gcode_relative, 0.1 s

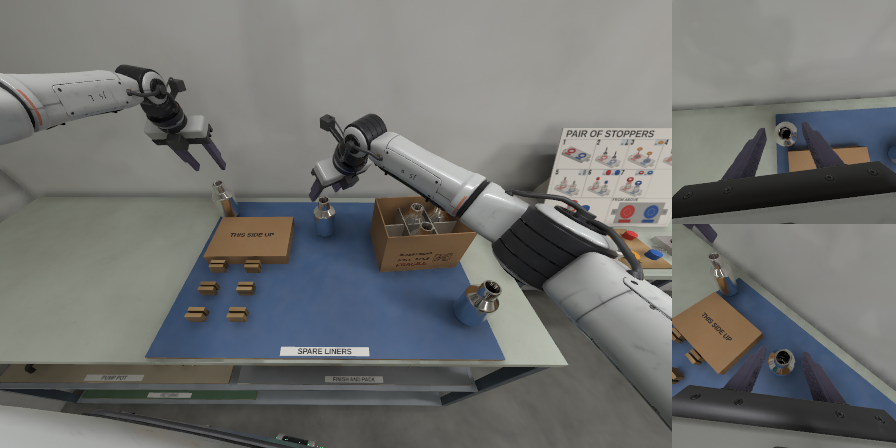R 653 122 948, 41 39 -82, 69 -73 0, 66. L 686 482 981, 41 10 -91, 23 -97 0, 66. Base. Head 9 45. Camera 150 12 1333, 70 11 -71, 15 -99 0

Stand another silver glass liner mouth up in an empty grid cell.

T1 G91 G1 X-0.3 Y0.6 Z-10.4
